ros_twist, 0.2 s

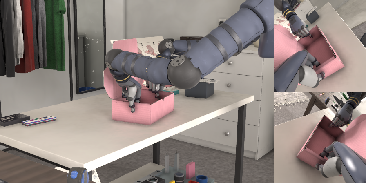R 538 -88 50, 0 -1 -100, 8 100 -1, 0, tips 15 41 123, 18 59 124, 7 46 61, -10 43 56, -22 42 51. L 546 149 54, 0 -1 -100, 0 100 -1, 0, tips 16 -41 122, 17 -59 124, 7 -45 62, -10 -42 56, -22 -42 51. Base. Camera -44 1423 413, 40 -89 -21, -91 -41 0

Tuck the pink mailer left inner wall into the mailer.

right_twist: {linear: {x: 0.001, y: 0.000, z: 0.002}, angular: {x: 0.00, y: 0.00, z: 0.00}}
right_gripper: {position: 0.001}
right_thumb: {thumb_x: -0.011, thumb_y: -0.091, thumb_z: 0.036}
right_index: {index_x: -0.009, index_y: 0.080, index_z: 0.030}
right_middle: {middle_x: 0.000, middle_y: 0.004, middle_z: -0.005}
right_ring: {ring_x: 0.000, ring_y: 0.000, ring_z: 0.000}
right_little: {little_x: 0.000, little_y: 0.000, little_z: 0.000}
left_twist: {linear: {x: 0.000, y: -0.001, z: 0.003}, angular: {x: 0.00, y: 0.00, z: 0.00}}
left_gripper: {position: 0.000}
left_thumb: {thumb_x: -0.009, thumb_y: 0.074, thumb_z: 0.029}
left_index: {index_x: -0.012, index_y: -0.094, index_z: 0.035}
left_middle: {middle_x: 0.000, middle_y: 0.000, middle_z: 0.000}
left_ring: {ring_x: 0.000, ring_y: 0.000, ring_z: 0.000}
left_little: {little_x: 0.000, little_y: 0.000, little_z: 0.000}
cmd_vel: {linear: {x: 0.000, y: 0.000}, angular: {z: 0.00}}
